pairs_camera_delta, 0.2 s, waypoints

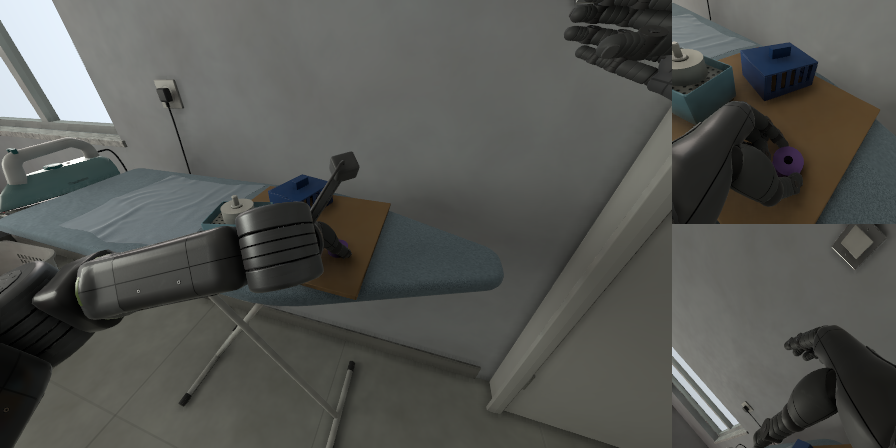R 242 -183 223, -92 -29 27, 39 -77 51, 96, tips 15 -12 123, 21 106 124, 4 106 125, -13 107 122, -28 104 102. L 0 38 442, 55 38 74, 61 42 -67, 19, tips 15 -22 124, 15 -69 125, 6 -44 67, -10 -40 59, -21 -40 53. Camera 1178, -3 -83 -55

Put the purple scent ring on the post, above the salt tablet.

R: position x=+0 y=+0 z=+0 rotation rx=+0.1 ry=+0.0 rz=+0.0 | L: position x=+0 y=-2 z=-1 grip=-14 thumb thumb_x=+1 thumb_y=-10 thumb_z=-2 index index_x=+1 index_y=+9 index_z=-2 middle middle_x=+0 middle_y=+0 middle_z=-3 ring ring_x=+0 ring_y=+0 ring_z=-1 little little_x=+0 little_y=+0 little_z=-1
